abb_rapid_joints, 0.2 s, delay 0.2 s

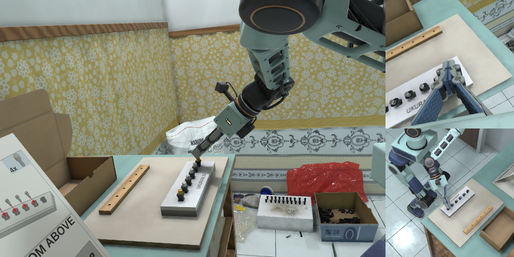R joints 155 -63 104 139 137 63 74, 454 -299 80, 65 -37 -67, -50 -86 -1, 0. Torso joints 282. Base. Camera 456 513 396, 1 -96 -29, -99 2 -11
MoveAbsJ [154.9,-63.2,104.3,139.1,136.6,63.1,74.5], vmax, fine, tool0;
g_MoveTo 0.0;
Set_torso [281.8];
Set_base [0.0,0.0,0.0];

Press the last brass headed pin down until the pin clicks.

MoveAbsJ [149.7,-57.7,96.3,139.1,126.1,59.0,79.5], vmax, fine, tool0;
g_MoveTo 40.0;
Set_base [0.1,0.0,0.0];
